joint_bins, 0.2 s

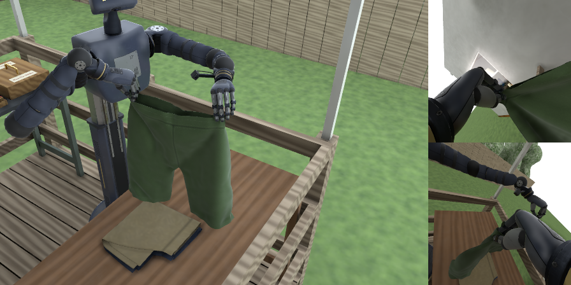R joints 67 68 -24 120 114 -82 2, 399 -216 546, 3 25 -97, 55 81 22, 0, tips 16 42 124, 21 51 126, 5 48 126, -12 47 122, -28 49 109. L joints 86 8 -63 62 79 -33 -14, 718 -129 545, 47 -47 -75, -36 67 -65, 0, tips 15 -39 125, 21 -51 126, 5 -48 126, -12 -47 122, -28 -49 109. Torso joints 813. Base. Camera 1376 -970 1224, -51 63 -59, 77 63 2

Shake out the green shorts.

129 129 127 128 126 127 133 0 128 128 128 128 128 128 128 128 128 128 128 128 128 128 128 127 121 130 119 132 133 118 0 128 128 128 128 128 128 128 128 128 128 128 128 128 128 128 128 128 128 128
